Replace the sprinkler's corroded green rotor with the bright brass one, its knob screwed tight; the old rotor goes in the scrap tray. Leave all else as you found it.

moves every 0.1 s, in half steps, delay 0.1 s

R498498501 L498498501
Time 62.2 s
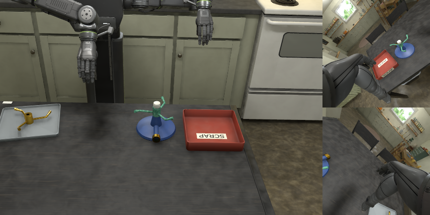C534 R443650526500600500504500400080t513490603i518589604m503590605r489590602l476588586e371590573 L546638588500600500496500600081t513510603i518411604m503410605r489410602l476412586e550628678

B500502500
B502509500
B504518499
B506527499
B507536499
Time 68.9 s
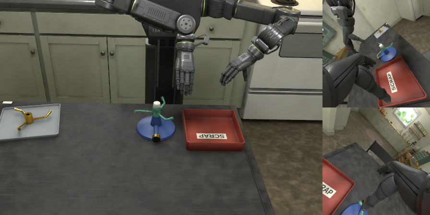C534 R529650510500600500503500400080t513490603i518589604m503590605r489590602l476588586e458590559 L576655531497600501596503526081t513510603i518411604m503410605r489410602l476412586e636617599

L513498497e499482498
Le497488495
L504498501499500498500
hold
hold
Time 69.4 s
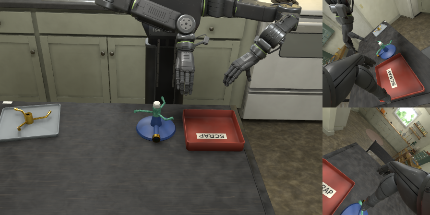C534 R529650511500600500503500400080t513490603i518589604m503590605r489590602l476588586e458589559 L578655530500600500597500526081t513510603i518411604m503410605r489410602l476412586e636614599

hold
L498498501
hold
L495498503
L495496503
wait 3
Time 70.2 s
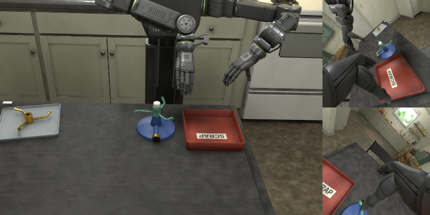C534 R529650511500600500503500400080t513490603i518589604m503590605r489590602l476588586e458589559 L577655530500600500597500526081t513510603i518411604m503410605r489410602l476412586e636614599

hold
Lr500502500
Li501500500m501500500r500521501l501508504
Li502500500r501546487l503534504
Lm502500500r502550465l506552486
Lr502533455l505544464
Ll503521463
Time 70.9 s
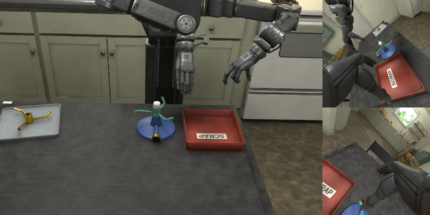C534 R529650511500600500503500400080t513490603i518589604m503590605r489590602l476588586e458589559 L577655530500600500597500526081t513510603i520411604m505410605r491465571l482465574e636614599

Ll501504479
Lr500500496l500500494
Ll501500498
Rr500498500 Lr500500499
Ri501500500m501500500r500479500l501492504 Ll500500498
Ri502500500r501454487l503466504
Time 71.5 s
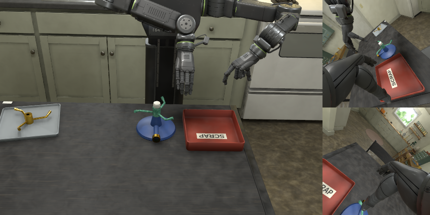C534 R529650511500600500503500400080t513490603i518589604m504590605r489584603l477586587e458589559 L577655530500600500597500526081t513511603i520411604m505410605r492467556l483468552e636614599

Rm502500500r502450465l506448486
Rr502467455l505456464 Ll500499499
Rr501490469l503479463
Rr501499486l500498479
Rr500500496l500500494
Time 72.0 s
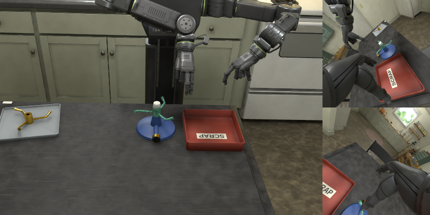C534 R529650511500600500503500400080t513489603i520589604m505590605r492534558l482532554e458589559 L577655530500600500597500526081t513511603i520411604m505410605r492467556l482467550e636614599

R491500504t500503501i500494501m500497500l500501496 L493500503t500497501i500506501m500503500
R469504509500496500500t500509501i500488501m500491500r500500499 L472504504t500491501i500512501m500509500
R441510515500494500500t500511501i500486501m500488500 L446510502t500488501i500514501m500512500
R407518521500490500500t500512500i500488500m500488500 L413518502t500488500i500512500m500512500
R383522526500488500500t500511500i500495500m500488500 L393522501t500489500i500511500m500512500e465498447
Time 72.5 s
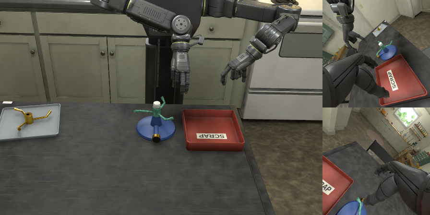C534 R521652512500600500505500400062t513501605i520574606m505578605r492534556l482533550e449589560 L570657530500600500597500526062t513499605i520426606m505422605r492467556l482467550e634615596

R369526531500486500500t500505500i500496500m500495500 L378526502t500488500i500509500m500512500
R363528533500484500500t500506500i500497500m500495500 L374526501500500500500t500493500i500504500m500505500
R363528533500484500500t500507500r500500499 L372526503t500495500i500503500m500505500
R363528533502484500500t501523497i500490499m500490498r500500498l501500498 L372528503t500499500m500501500
R363528531502486500500t500505500i500498500m500497500r500500499l501500500 L370528502t501487498i500508499m500507498r500500498l500500499e427502427
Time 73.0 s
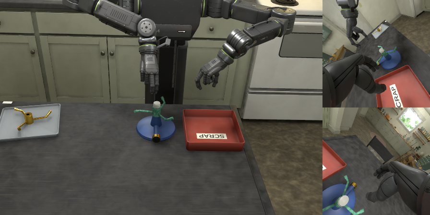C534 R493658518500600499517499401040t513515604i520567605m505568605r492534555l482533550e421594571 L544662530500600500597499526042t513488605i520435606m505433605r492467556l482467550e623615581

R363528531502486500500t500495500i500501500m500501500r500500501 L370528502t500498500i500501500m500502500r500500499l501500500e420500430
R363528531500484500500r500500501 L370528502t500489498i500505499m500506499l500500499e413502432
R365528534500484500500 L374530501t499504501i500497500m500499501r500500501l500500501e406506437
R369526533500484500500e417552606 L379528500e404506444
R376526530502486500500e430556603 L387526502
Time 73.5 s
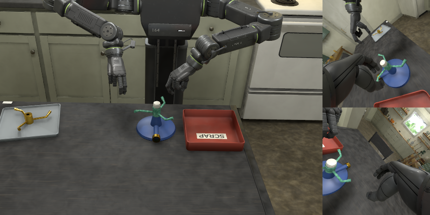C534 R463664524501600499528499404045t513510604i520568605m505569605r492534555l483533550e398602592 L517669529500600501597499526034t512483604i520437605m505437605r492467555l482467550e605615567

R396522525502490500500 L405520502t500503500
R421516520500492502500 L428514501m500499500
R454508512 L459510501
hold
hold
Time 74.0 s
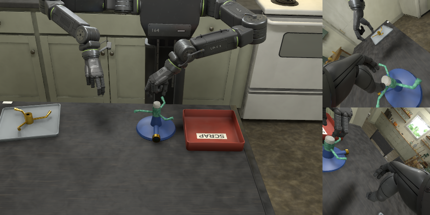C534 R447667528500600499533499406046t513510604i520568605m505569605r492534555l483533550e390610605 L502672529500600500597500526038t512486604i520436605m505435605r492467556l482467551e593616561

hold
L501498502500502500500
hold
hold
hold
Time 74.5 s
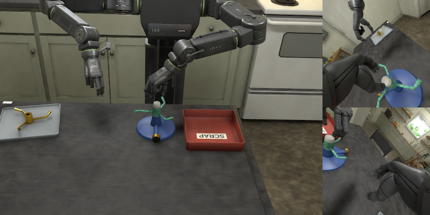C534 R447667527500600500533500406046t513510604i520568605m505569605r492534555l483533550e390610605 L502672529500600500597500525038t512486604i520436605m505435605r492467556l482467551e593616561

hold
R503498503
R503496505 L506500501
L508500502
hold
R503498503
L501498502
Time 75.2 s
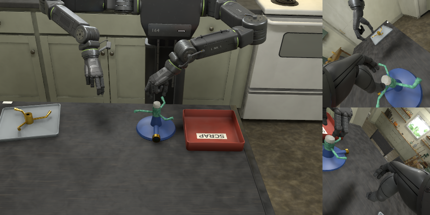C534 R447667528500600500533500406046t513510604i520568605m505569605r492534555l483533550e390610605 L503672529500600500597500525038t512486604i520436605m505435605r492467556l482467551e593616562

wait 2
L502514500
L502532500
L502546500
L502548500
L502540500
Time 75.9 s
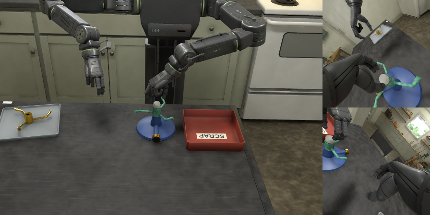C534 R447667528500600500533500406046t513510604i520568605m505569605r492534555l483533550e390610605 L503678529500600500597500525038t512486604i520436605m505435605r492467556l482467551e593620561

L501532502
hold
L501508502
hold
Lt500497500i500502500m500503500
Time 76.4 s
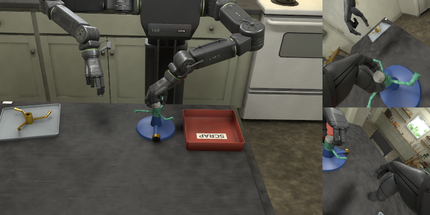C534 R447667528500600500533500406046t513510604i520568605m505569605r492534555l483533550e390610605 L503683529500600500597500525038t512486604i520436605m505435605r492467556l482467551e592623561

Lt500491500i500508500m500508500
Lt500493500i500507500m500507500
Lt501490498i500504499m500504498r500500499l500500499
Lt500499500i500501500m500502500r500499500
Lt500501500i500504500m500504500
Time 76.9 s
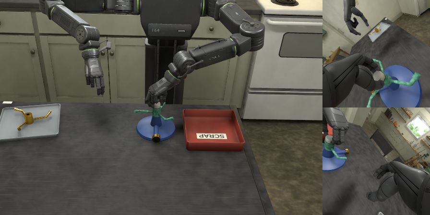C534 R447667528500600500533500406046t513510604i520568605m505569605r492534555l483533550e390610605 L503683529500600500597500525024t513479604i520442605m505442605r492466555l482467550e592623561

Li500503501m500503501
Lt500499500i501500500m500501500
Lt502483495i499505498m500506497r500500499
Lt503470488i498512495m499512494r500500497l501500498
Lt504464483i498517494m499517492
Lt504466484
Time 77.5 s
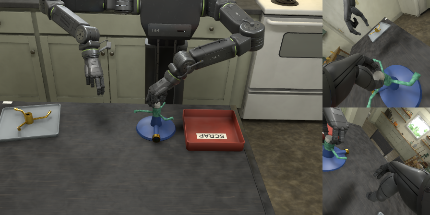C534 R447667528500600500533500406046t513510604i520568605m505569605r492534555l483533550e390610605 L503683529500600500597500525019t513476604i520445605m505444605r492466554l482467549e592623562

Lt504466484i498517494m499517492r500500498l501500498
Li497516494r500500498
Lt504466483r500500498l500500498
hold
Lr500500498l500500498
L501496502500492500500
L501496502500482500500
L502498500500470500500m501517492r500499498l500499499e499478498
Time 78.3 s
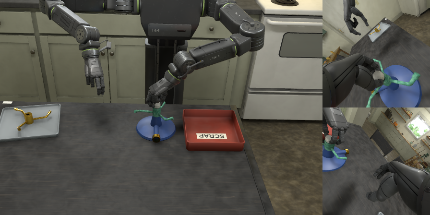C534 R447667528500600500533500406046t513510604i520568605m505569605r492534555l483533550e390610605 L503683529500600500596500527018t512476604i521446605m504444605r492466550l482467544e592622562

L502498500500460500500
L501498502498456500500
L502498500498452500500
L502496500500450500500t508468485i496514495r499499499l500499499
L502496499500446500500
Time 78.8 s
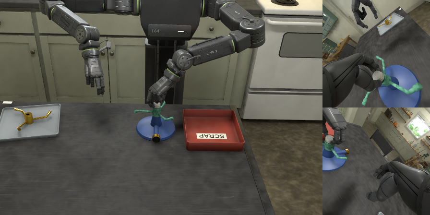C534 R447667528500600500533500406046t513510604i520568605m505569605r492534555l483533550e390610605 L503683529500600500585500553018t507475603i521447604m507443605r492465548l482466544e592620561

L502496499500438500500t513469486i497512495
L504496499498428500500t514470487m497518493
L504496499498412500500t514471487i497512496
L502498500500396500500t510471487m498517493e434500484
Re500492498 L499498504500384500500t504470486i497515495m500514494e406458480
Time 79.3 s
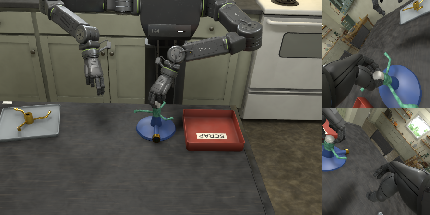C534 R447667528500600500533500406046t513510604i520568605m505569605r492534555l483533550e390610605 L503683529500600500547500588018t517476604i520445605m504446604r491464547l482465543e587623560

Re500494498 L499498504500378500500t500469486i498517494m501514494e379422480
L499498504500386498500t499483494i500509497m500507497e371404490
L501498502499402498500t501500500i501500500m499500500e378408502
L501496502499428498500t501501500i500499500m499500500e403426510
L502496500499458498500
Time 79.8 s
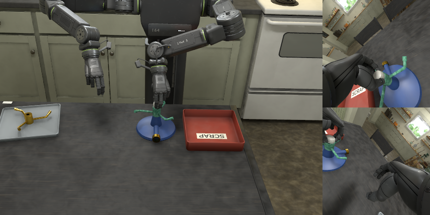C534 R447667528500600500533500406046t513510604i520568605m505569605r492534555l483533550e390610605 L503683529500600500469500595021t517477604i520444605m504445605r491464547l482465543e563606558

hold
L503498503t496497500i501500500m502500500r500502508l500502507
Lt496489498i500504499m502504499r500502507l501502506
Lt498480494i500509498m501509497r500501503l500501503
L501498502500504500500t500482495i499508498m500508497
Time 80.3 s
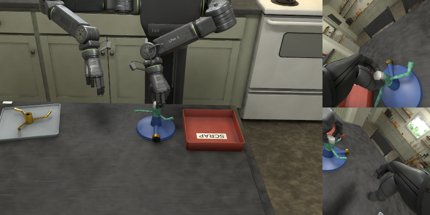C534 R447667528500600500533500406046t513510604i520568605m505569605r492534555l483533550e390610605 L503683529500600500458501591021t515477605i520444605m505444605r491466553l482467548e560604558

L501498502500528500500t500495499i500502500m499503499e514484501
L503498503501556502500t500502500i500498500m499499500l500500499e534474502
L503500503502592500500t500503500i500497500m500498500e568484500
L503500503502618500500t500504500i500497500m500497500e610524497
L503500503500634500500t500504500i500497500m500497500e625540501
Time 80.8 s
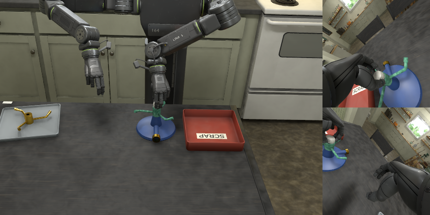C534 R447667528500600500533500406046t513510604i520568605m505569605r492534555l483533550e390610605 L502683529500600501492500600024t516479605i520442605m505443605r491466552l481467547e569602558

L504498501500638502500t500504500i500497500m500496500
L503498503500630502500e569492512
L501498504500618502500t498502500r500500501l501500501
L501498502500606502500i500499500r500500502
L500496498499592504500t497500500e503488503
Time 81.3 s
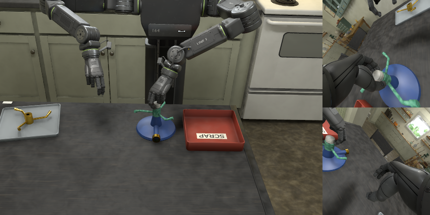C534 R447667528500600500533500406046t513510604i520568605m505569605r492534555l483533550e390610605 L503684530502600501576498564033t515483605i520439605m505438605r491466552l482467547e583601560

L499494496499580506500m501500500r500500502l500500501e529548499
L499494498499576504500r500500502l500500501e546608497
L504498499500586502500t499495500i500505500m500505500l500500502
L506498501500608500500m500505500
L503500503501618502500t500495500m500505500
